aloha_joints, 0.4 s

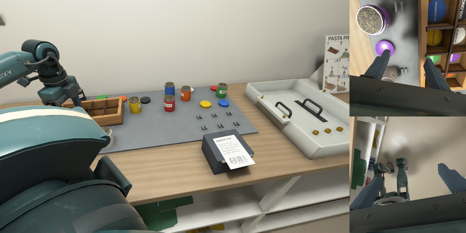R joints -17 141 42 87 -41 103 -150, 391 -279 401, 0 0 -100, 0 -100 0, 110. L joints 93 127 -85 106 -90 97 -72, 151 618 112, 1 1 -100, 78 63 1, 66. Torso joints 313. Base. Head 45 39. Camera 90 60 453, 55 55 -63, 70 -71 0
[1.625, 2.216, -1.488, 1.844, -1.575, 1.690, -1.261, 0.60, -0.289, 2.466, 0.735, 1.515, -0.712, 1.806, -2.617, 1.00, 0.313, 0.000, 0.000, 0.000, 0.779, 0.679]

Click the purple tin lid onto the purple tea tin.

[1.636, 2.372, -1.513, 2.093, -1.552, 1.677, -1.391, 0.60, -0.288, 2.467, 0.736, 1.511, -0.711, 1.808, -2.618, 1.00, 0.312, 0.000, 0.000, 0.000, 0.778, 0.680]
